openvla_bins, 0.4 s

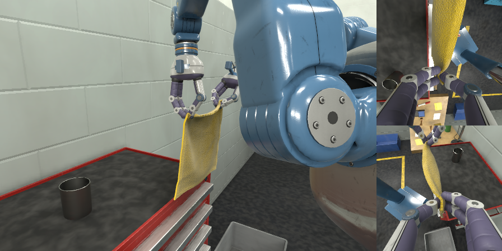R 111 -70 785, -50 81 -31, -76 -23 61, 0, tips 0 0 144, 12 12 145, -12 12 145. L -1 -34 611, 2 99 10, 87 3 -50, 0, tips 0 9 145, 12 -5 146, -12 -6 146. Camera 389, 1 -97 -24

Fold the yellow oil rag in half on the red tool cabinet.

127 128 128 128 128 128 0 128 128 128 128 128 128 128 128 128 128 128 128 128 128 128 0 128 128 128 128 128 128 128 128 128
